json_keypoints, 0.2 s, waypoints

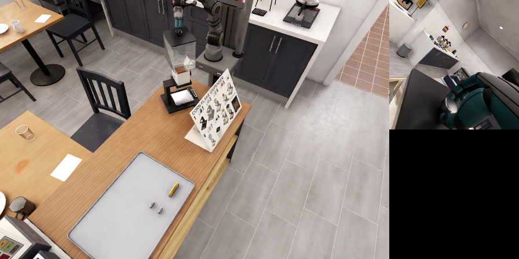R 536 9 1381, 31 13 -94, 86 39 34, 23, tips 13 20 104, 20 55 105, 5 55 106. Base. Camera 1391 592 1991, -50 -28 -82, -51 86 2
{"arm": {"points": [498.7, -6.6, 1493.9, 518.2, 1.2, 1373.8, 554.7, 17.8, 1388.4], "thumb": [12.5, 19.6, 104.2], "index": [19.6, 55.1, 105.1], "middle": [4.7, 54.6, 105.7]}, "base": [0.0, 0.0, 0.000]}

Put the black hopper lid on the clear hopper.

{"arm": {"points": [498.9, -7.2, 1489.2, 524.8, 3.5, 1371.7, 548.4, 14.3, 1381.2], "thumb": [13.8, 30.4, 102.5], "index": [18.7, 48.3, 103.2], "middle": [5.3, 49.4, 103.4]}, "base": [0.0, -0.4, 0.000]}
